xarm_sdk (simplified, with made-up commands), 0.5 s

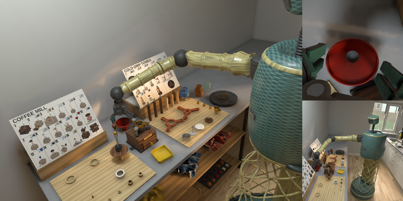R 876 -409 63, 1 -1 -100, -100 5 -1, 112. Base. Camera 585 813 968, 6 -85 -52, -99 0 -11
arm.set_servo_cartesian([875.9, -408.8, 63.4, -179.5, -0.4, -92.7])
arm.set_gripper_position(850)
base.move(0.0, 0.0, 0.0)

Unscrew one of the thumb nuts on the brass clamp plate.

arm.set_servo_cartesian([875.4, -407.8, 121.7, -179.6, -0.3, -95.7])
